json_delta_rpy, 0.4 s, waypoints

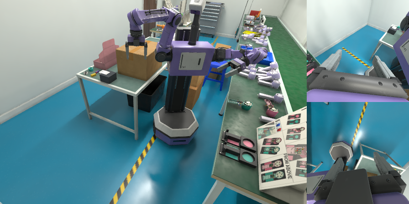R 367 -441 344, 0 0 -100, 0 -100 0, 94. L 416 112 267, 7 -88 -48, -100 -3 -9, 94. Base. Camera 1293 -445 720, -78 10 -61, 9 99 5

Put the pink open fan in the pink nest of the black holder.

{"right": {"position": {"x": -0.1, "y": 0.2, "z": 0.1}}, "left": {"position": {"x": 4.0, "y": 47.9, "z": -9.1}, "rotation": {"roll": 1.9, "pitch": 2.0, "yaw": 6.2}, "grip": 0.93}}
